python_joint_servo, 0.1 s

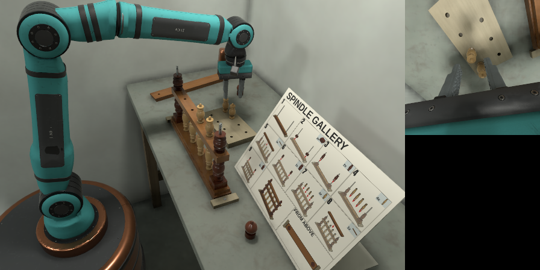R joints -8 6 96 0 78 -77, 707 95 127, -1 0 -100, -100 7 1, 41. Camera 413 -864 718, 15 78 -61, 98 -19 0
arm.servo_j([-0.147, 0.103, 1.683, -0.003, 1.361, -1.350])
arm.gripper.move(0.041)

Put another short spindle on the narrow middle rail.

arm.servo_j([-0.150, 0.110, 1.694, 0.001, 1.337, -1.349])
